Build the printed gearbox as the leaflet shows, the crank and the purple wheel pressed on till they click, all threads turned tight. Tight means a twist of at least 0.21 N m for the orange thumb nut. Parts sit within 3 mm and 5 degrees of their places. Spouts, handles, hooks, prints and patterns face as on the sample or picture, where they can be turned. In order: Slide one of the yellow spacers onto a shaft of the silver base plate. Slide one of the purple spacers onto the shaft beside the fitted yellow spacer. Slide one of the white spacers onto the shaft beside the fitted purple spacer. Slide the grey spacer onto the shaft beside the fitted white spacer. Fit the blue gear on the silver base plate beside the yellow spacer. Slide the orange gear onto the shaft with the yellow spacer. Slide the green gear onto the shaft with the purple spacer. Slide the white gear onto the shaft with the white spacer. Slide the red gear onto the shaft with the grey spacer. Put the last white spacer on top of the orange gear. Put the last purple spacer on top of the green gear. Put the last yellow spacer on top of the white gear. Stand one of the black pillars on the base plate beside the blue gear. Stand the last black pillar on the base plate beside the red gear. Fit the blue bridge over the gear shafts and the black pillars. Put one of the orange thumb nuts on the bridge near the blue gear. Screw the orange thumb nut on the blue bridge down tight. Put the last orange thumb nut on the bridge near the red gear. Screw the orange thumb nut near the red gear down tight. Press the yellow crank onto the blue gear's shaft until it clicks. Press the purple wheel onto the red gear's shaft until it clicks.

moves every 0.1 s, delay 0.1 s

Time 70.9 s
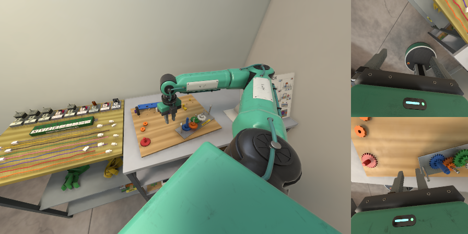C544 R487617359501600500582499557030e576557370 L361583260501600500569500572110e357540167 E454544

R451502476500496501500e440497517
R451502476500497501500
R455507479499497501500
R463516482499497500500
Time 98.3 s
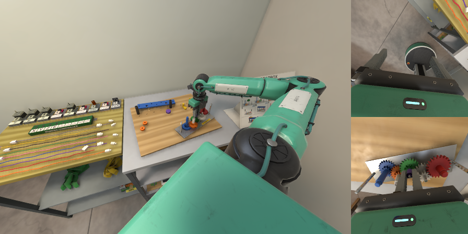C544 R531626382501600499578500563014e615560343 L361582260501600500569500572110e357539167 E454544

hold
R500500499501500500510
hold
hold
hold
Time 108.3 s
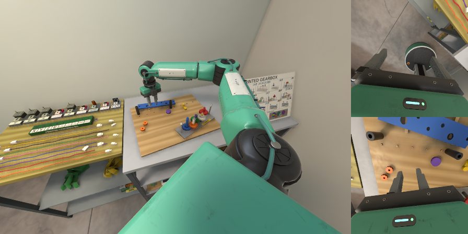C544 R462616399501600499578499563034e552555376 L361582260501600500569500572110e357539167 E454544

R450500508e443499500
R454501508
R465504506
R481509503
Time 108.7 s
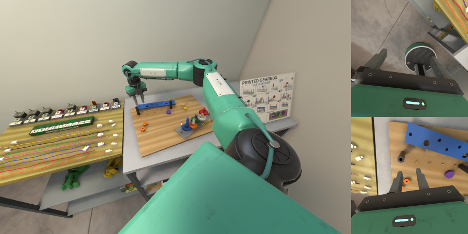C544 R438618403501600500578499563034e526556376 L362583260501600500569500572110e357540167 E454544

R494508501
hold
hold
R501499500500500500500
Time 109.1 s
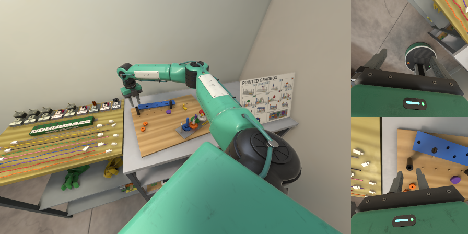C544 R435621403501600500578499563034e524557376 L362583260501600500569500572110e357540167 E454544

hold
hold
R501507501
R500515502
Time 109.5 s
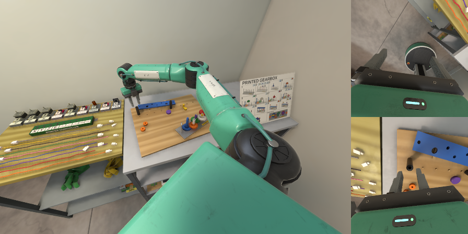C544 R435621403501600500578499563034e523558376 L361583260501600500569499572110e357540167 E454544

R500521501
R500522500
R501519499
R501512499
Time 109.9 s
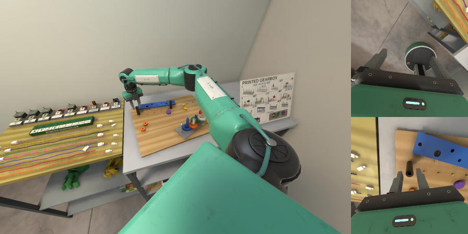C544 R434629404501600500578499563034e522561375 L361583260501600500569499572110e357540167 E454544

R501506499
R501502500
hold
R501499499
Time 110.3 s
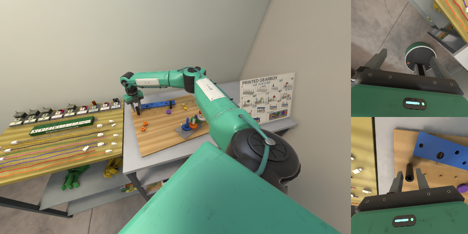C544 R434633404501600500578499563034e522563375 L362583260501600500569499572110e357540167 E454544

R501499499500500500466
hold
hold
hold
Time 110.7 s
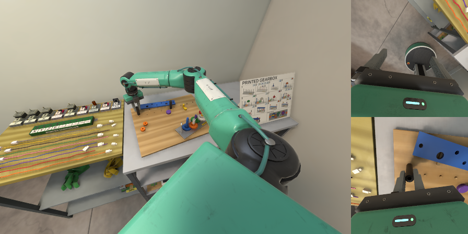C544 R435633404501600500578499563019e522563375 L361583260501600500569499572110e357540167 E454544

hold
hold
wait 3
R502499500
hold
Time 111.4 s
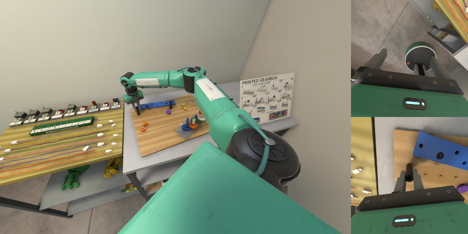C544 R435633404501600500578499563018e522563375 L361583260501600500569499572110e357540167 E454544

hold
hold
R502488499
R505478497
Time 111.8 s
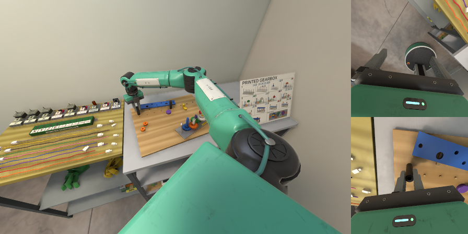C544 R435633404501600500578499563018e523562375 L361583260501600500569499572110e357540167 E454544

R518475489
R533479480
R542481476
R545483474e545491501
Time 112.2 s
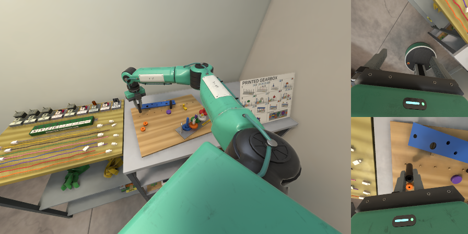C544 R442624400501600500578499563018e532559377 L362583260501600500569499572110e358540167 E454544

R546485473e545492499
R545485472e546493496
R545485473
R546486473
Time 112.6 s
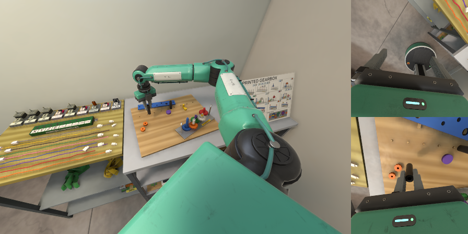C544 R460617389500600500578499563018e552555376 L361583260501600500569499572110e357540167 E454544

R546484473
R546485473
R546485473
R545485473
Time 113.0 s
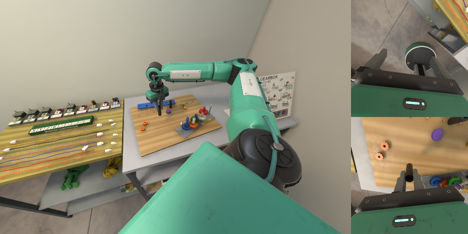C544 R479610378500600500578500563018e572553372 L361581260501600500569499572110e357539167 E454544

R545485472
R545486473
R542487475
R537490478500500499500
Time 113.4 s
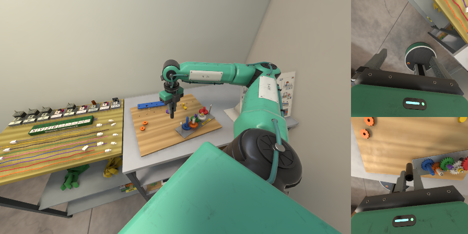C544 R497604367500600500578500563018e590555364 L361582260501600500569499572110e357539167 E454544

R525498485
R513505492
R504506497
hold
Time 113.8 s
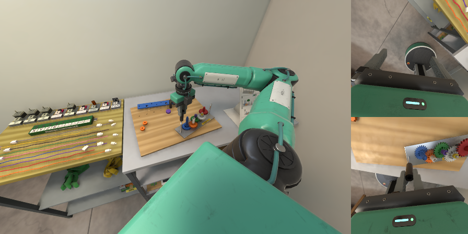C544 R508603361501600500578499563018e600557357 L361582260501600500569500572110e357539168 E454544

hold
hold
R500503498
R499508498
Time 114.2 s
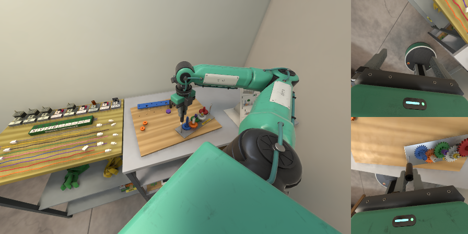C544 R508604361501600500578499563018e601557357 L361582260501600500569500572110e357539167 E454544

R499513498
R500520498500500501500
R500534499
R500549499
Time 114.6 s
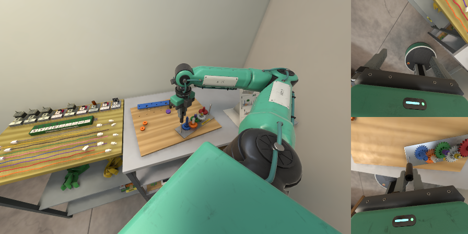C544 R508607362500600501578499563018e600558358 L361582261501600500569499572110e356540169 E454544

R500544500e498502502
R501532499e497500502
R501522498e497501503
R501515498e497502503
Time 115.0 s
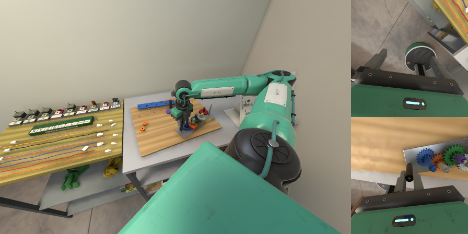C544 R508625360501600500578500563018e600559357 L361582260501600500569500572110e357539167 E454544

R501508499e497501503
R501503499e498500502
hold
hold
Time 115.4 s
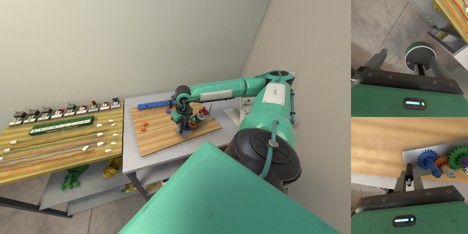C544 R508629360500600500578500563018e600560357 L361582260501600500569500572110e357539167 E454544

hold
R501499499500500500511
hold
hold
R500499499
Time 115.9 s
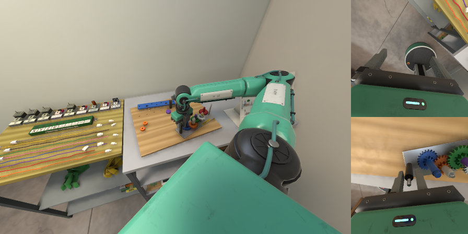C544 R508629361501600500578500563029e600560357 L361582260501600500569500572110e357539167 E454544

R500494499
R500484499
R500472500
R500461501
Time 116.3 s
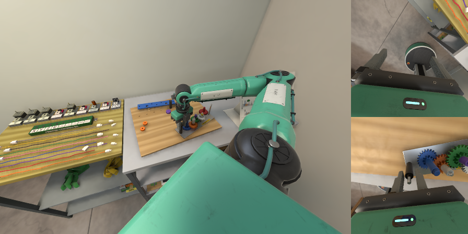C544 R508626360501600500578500563029e600559357 L361582260501600500569500572110e357539167 E454544

R498464511500500500506
R492479529
R488494543
R487501548
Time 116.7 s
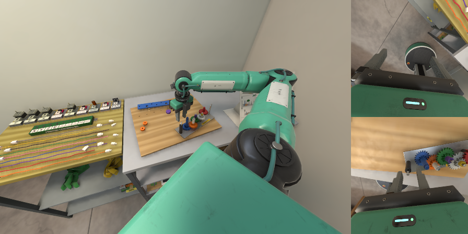C544 R505613369500600500578500563035e597558360 L361582260501600500569500572110e357539168 E454544

R487502548e478495514 Le500499501
R487502548
R486502548
R486503548
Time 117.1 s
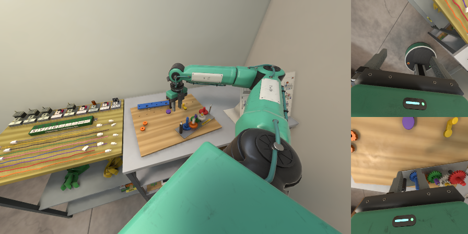C544 R501614387501600499578500563035e591556363 L361582260501600500569500572110e357539167 E454544

R486503548
R487503549
R488503546
R489504541e471498511
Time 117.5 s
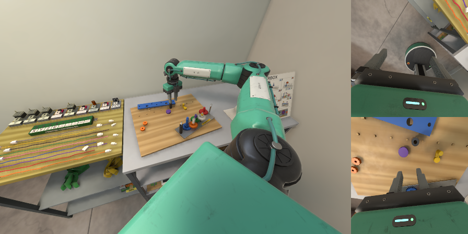C544 R495616408501600499578500563035e580556369 L361582260501600500569500572110e357539167 E454544

R492506530e477498508
R495509517
R499508506
R500504500
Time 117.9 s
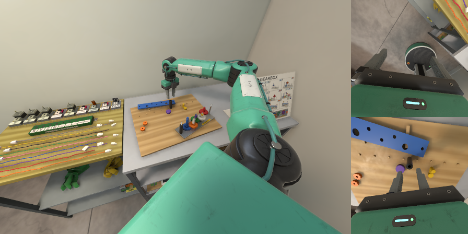C544 R492618421501600499578500563035e571556372 L361582260501600500569500572110e357539167 E454544

hold
hold
hold
hold
hold
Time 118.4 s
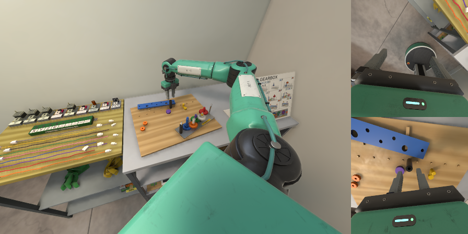C544 R491620421501600500578500563035e570556372 L361582260501600500569500572110e357539167 E454544

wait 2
R500507499
R500515499
R500521498
R501522499
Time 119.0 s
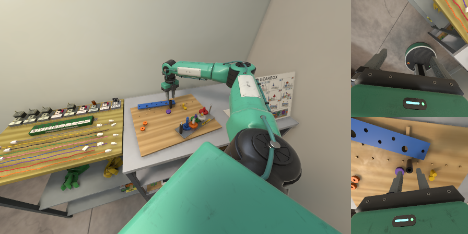C544 R491623421501600500578500563035e570557372 L361582260501600500569500572110e357539167 E454544

R501518499
R500513499
R500506499
hold
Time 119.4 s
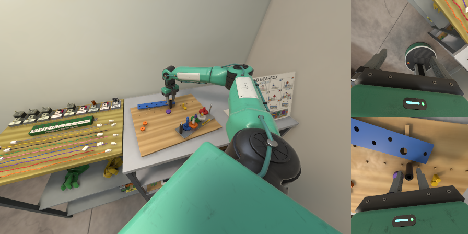C544 R491631421501600500578499563035e569560373 L361582260501600500569500572110e357539167 E454544

hold
R500499498500500500466
hold
hold
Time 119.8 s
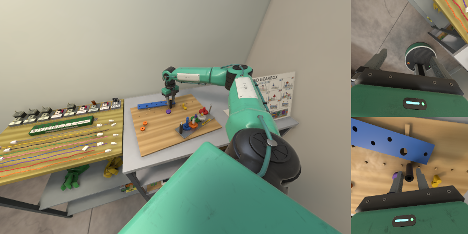C544 R491632421501600500578499563022e569560373 L361582260501600500569500572110e357539167 E454544

hold
hold
hold
R501489499
R504480498
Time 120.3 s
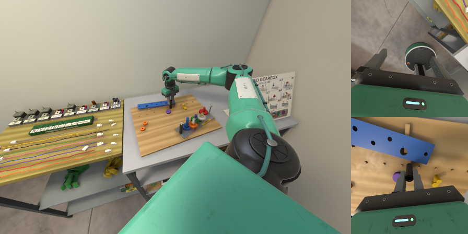C544 R491632421501600500578499563018e569560373 L361582260501600500569500572110e357539167 E454544

R518475494
R532476489
R542478486
R546480485
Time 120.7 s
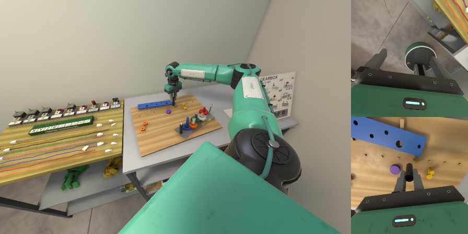C544 R498623419501600500578499563018e577558370 L361582260501600500569500572110e357539167 E454544

R547482485
R546483485
R545482485
R546481485
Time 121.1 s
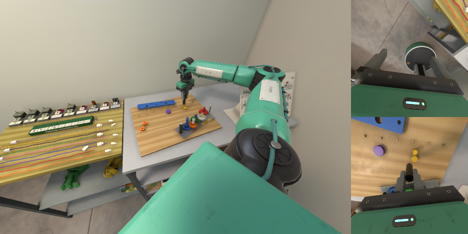C544 R517616413500600500578500563018e595558361 L361582260501600500569500572110e357539167 E454544

R546482484
R546482484
R546482485
R546482485e526508471
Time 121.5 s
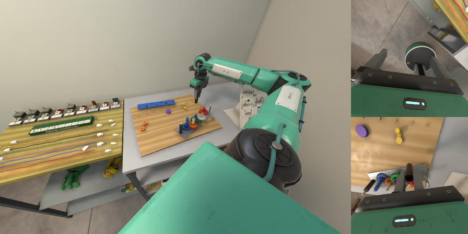C544 R537608407500600500578500563018e609559349 L361582260501600500569500572110e357539167 E454544

R542484486501500500500e523510472
R537488487e518508477
R524496491e511504485
R512505495e504502494
